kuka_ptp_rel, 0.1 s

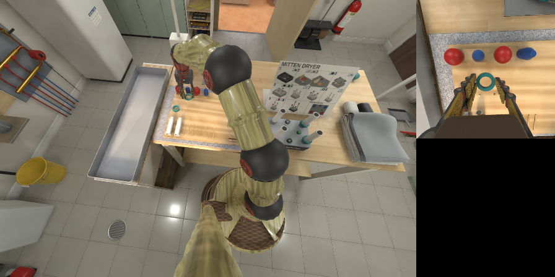R joints -31 31 22 70 0 56 34, 624 364 84, 1 0 -100, -6 -100 0, 47. Torso joints 216. Base. Camera 37 201 796, 38 2 -92, 6 -100 0

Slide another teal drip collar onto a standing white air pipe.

PTP_REL {A1 1.37, A2 -2.72, A3 0.69, A4 2.62, A5 -0.01, A6 -0.57, A7 -1.36}
GRIP(37.9)
